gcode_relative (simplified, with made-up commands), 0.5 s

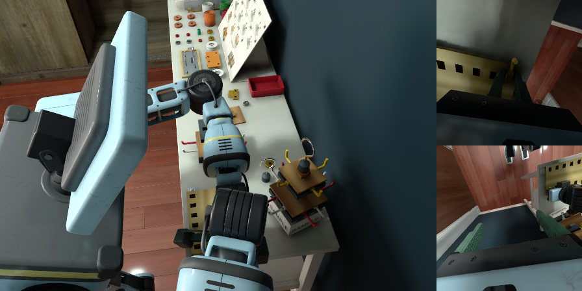R 388 -189 1182, 0 0 -100, 0 100 0, 110. L 411 40 879, 0 0 -100, 0 -100 0, 23. Base. Camera 342 -451 1837, 6 66 -75, 99 -13 -3

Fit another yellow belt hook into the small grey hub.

T2 G91 G1 X0.1 Y0.1 Z0.7 A0.0 B0.0 C0.0 S0.0
